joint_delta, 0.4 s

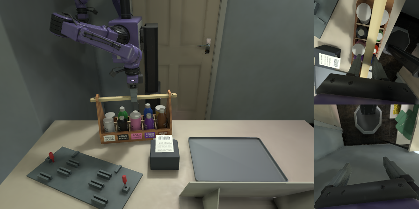R joints 156 25 60 115 -7 -91 86, 345 -48 421, 0 0 -100, -13 99 0, 94. L joints 115 37 -97 135 106 -83 40, -46 521 211, 0 0 -100, 13 -99 0, 33. Torso joints 822. Base. Camera -180 1357 640, 2 -87 -49, -100 -2 -1

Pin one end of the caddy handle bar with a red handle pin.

R499498500498501500500500 L507432459443445446643500 B500500500
